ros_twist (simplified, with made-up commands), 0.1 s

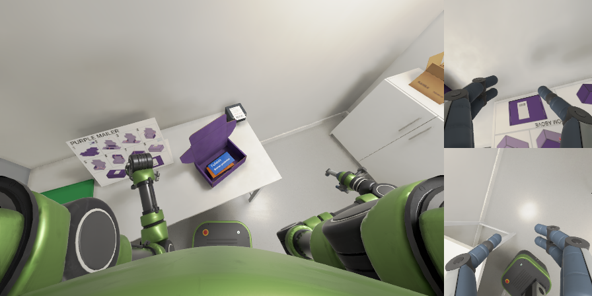R 352 -550 153, 35 -15 -93, -71 -68 -16, 54, tips 0 -36 145, 12 35 147, -12 35 147. L 382 382 113, 8 -3 -100, 5 100 -2, 66, tips 0 42 146, 12 -41 147, -12 -41 147. Base. Head 0 60. Camera 99 -1 906, 50 0 -87, 0 -100 0

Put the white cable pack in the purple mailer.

right_twist: {linear: {x: 0.000, y: 0.000, z: 0.000}, angular: {x: 0.00, y: 0.00, z: 0.00}}
right_gripper: {position: 0.054}
right_thumb: {thumb_x: 0.000, thumb_y: 0.000, thumb_z: 0.000}
right_index: {index_x: 0.000, index_y: 0.000, index_z: 0.000}
right_middle: {middle_x: 0.000, middle_y: 0.000, middle_z: 0.000}
left_twist: {linear: {x: -0.073, y: 0.218, z: -0.018}, angular: {x: -0.01, y: -0.06, z: 0.47}}
left_gripper: {position: 0.066}
left_thumb: {thumb_x: 0.000, thumb_y: 0.000, thumb_z: 0.000}
left_index: {index_x: 0.000, index_y: 0.000, index_z: 0.000}
left_middle: {middle_x: 0.000, middle_y: 0.000, middle_z: 0.000}
cmd_vel: {linear: {x: 0.000, y: 0.000}, angular: {z: 0.00}}
head: {pan: 0.00, tilt: 0.00}
